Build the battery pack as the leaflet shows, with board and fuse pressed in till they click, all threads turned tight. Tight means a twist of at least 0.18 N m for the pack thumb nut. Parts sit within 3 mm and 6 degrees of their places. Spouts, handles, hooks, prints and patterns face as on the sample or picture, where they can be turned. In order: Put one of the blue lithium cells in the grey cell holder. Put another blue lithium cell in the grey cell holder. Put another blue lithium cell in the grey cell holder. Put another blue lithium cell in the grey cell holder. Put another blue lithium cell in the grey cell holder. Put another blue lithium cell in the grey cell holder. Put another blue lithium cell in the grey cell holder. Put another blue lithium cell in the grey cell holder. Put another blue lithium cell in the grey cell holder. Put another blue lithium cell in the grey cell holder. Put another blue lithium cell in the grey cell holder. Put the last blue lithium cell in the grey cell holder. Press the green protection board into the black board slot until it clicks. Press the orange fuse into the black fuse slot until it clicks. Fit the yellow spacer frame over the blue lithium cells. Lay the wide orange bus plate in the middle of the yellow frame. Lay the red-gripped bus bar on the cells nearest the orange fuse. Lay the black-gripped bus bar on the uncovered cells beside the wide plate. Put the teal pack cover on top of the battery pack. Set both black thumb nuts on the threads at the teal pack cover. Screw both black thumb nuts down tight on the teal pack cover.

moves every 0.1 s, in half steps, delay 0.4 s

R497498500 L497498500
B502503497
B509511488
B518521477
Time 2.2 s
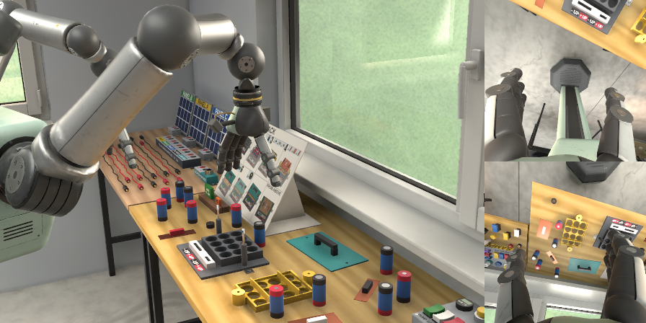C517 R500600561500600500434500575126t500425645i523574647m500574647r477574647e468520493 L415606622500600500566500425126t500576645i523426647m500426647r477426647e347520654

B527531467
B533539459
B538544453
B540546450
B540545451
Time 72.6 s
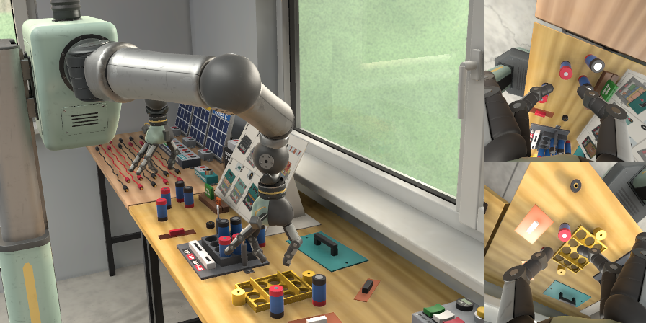C517 R510650560500600500408500539038t500471645i523602629m500527647r477603629e492541499 L427649736500600500580500560038t500529645i523397629m500473647r477399630e364543750

L497518500
L500534500t500503500m500497500
L501546502
L500540500
L499526498500498500500
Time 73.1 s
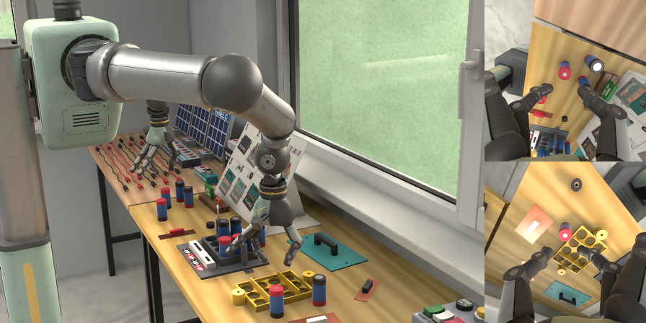C517 R510650561500600500408500539038t500471645i523602629m500527647r477603629e492541499 L427652736500600499580500560041t500530645i523397629m500471647r477399630e365544750

L499510498
L499502498
hold
hold
hold
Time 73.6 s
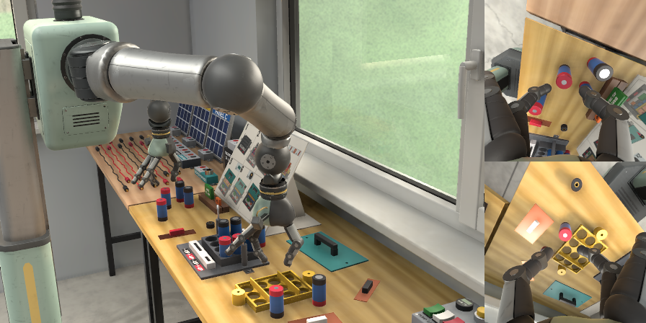C517 R510650561500600500408500539038t500471645i523602629m500527647r477603629e492541499 L428661737500600499580501560044t500532645i523397629m500470647r477399630e369545751

L496508498
L493518495503502500500
L495524497
L498524497
L499522498
L499520498
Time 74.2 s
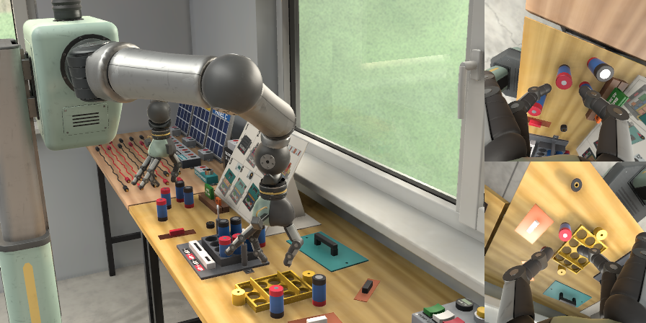C517 R510650561500600500408500539038t500471645i523602629m500527647r477603629e492541499 L427662736500600500580500560044t500532645i523397629m500470647r477399630e370546751

hold
hold
hold
hold
Rt500498500m500502500 Lt500498500m500502500
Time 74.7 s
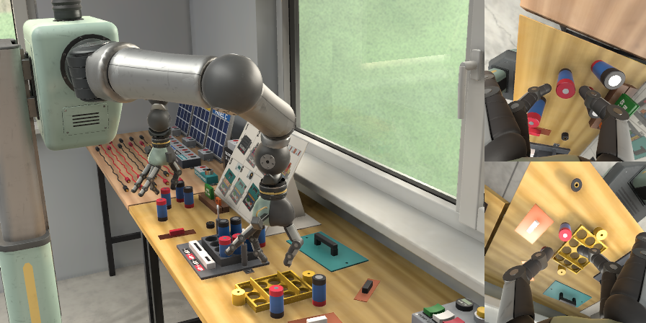C517 R510650561500600500408500539038t500471645i523602629m500527647r477603629e492541499 L427668736500600501580500560044t500532645i523397629m500470647r477399630e373548751

Rt500497500m500504500 Lt500494500m500505500
Rt500497500
Lt500494500m500505500
Lt500494500m500505500
Lt500494500m500505500
Lt500494500m500505500
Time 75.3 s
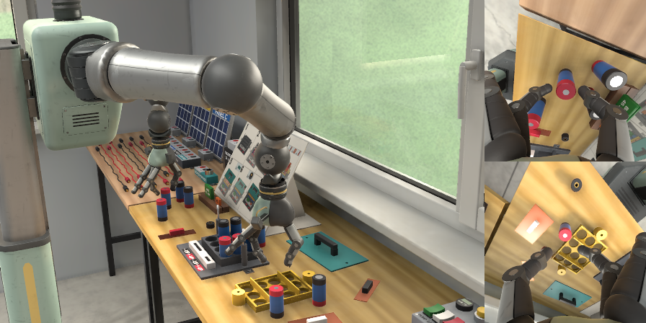C517 R510650561500600500408500539043t500469645i523602629m500530647r477603629e492541499 L427668736500600501580500560037t500528645i523397629m500473647r477399630e373548751

Lt500499500m500502500
Lt500495498i500501501m500508497r500500499
Lt500492497i500504503m500514495r500503502
R499500498 Lt500489496i500506505m500517494r500506505
R499508498 L499488498i500506505r500506505
R499520498 L500474497t500489496i500506505m500517494r500505504
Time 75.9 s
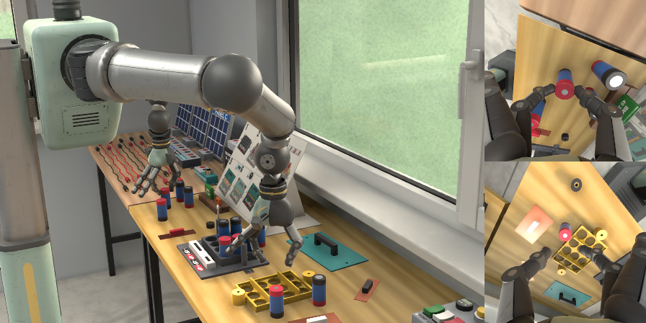C517 R510650561500600500408500539045t500468645i523602629m500531647r477603629e492541499 L427668736500600501580500560029t500523646i523397629m500477647r477399630e373547751

R499534498 L509454488i500506505r500504503
R498544497 L519438472i500507505
R499540498 L540440444
R499526498 L558450419
R499512498 L569460403i500504502r500501501
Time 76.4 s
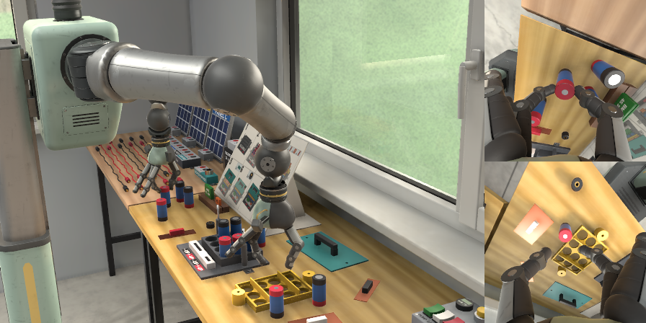C517 R510653561500600500408500539045t500468645i523602629m500531647r477603629e493543500 L427665736500600501580500560026t500522645i523405635m500478646r477408638e371546751

L570466402i500504503
L569468400498498501500i500505503
L569468400e626490473
L568468401i500500499e623484465
L570466402i500500499
